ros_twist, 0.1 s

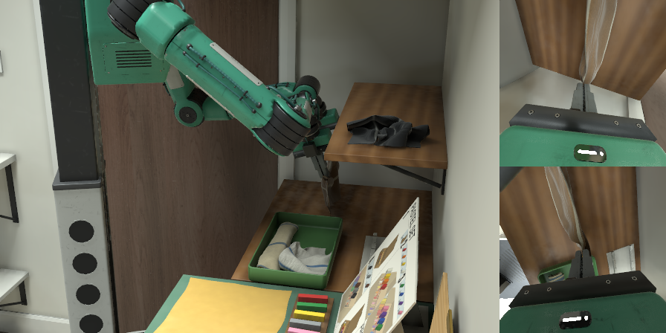R 546 -36 949, 37 3 -93, 86 -40 32, 2. L 616 151 951, 40 6 -92, -85 40 -34, 2. Base. Camera 113 -1744 1629, 12 93 -35, 99 -13 -1

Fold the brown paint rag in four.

right_twist: {linear: {x: 0.058, y: -0.026, z: 0.014}, angular: {x: -0.16, y: -0.38, z: -0.07}}
right_gripper: {position: 0.003}
left_twist: {linear: {x: 0.061, y: -0.029, z: 0.016}, angular: {x: -0.14, y: -0.35, z: -0.10}}
left_gripper: {position: 0.003}
cmd_vel: {linear: {x: 0.000, y: 0.000}, angular: {z: 0.00}}
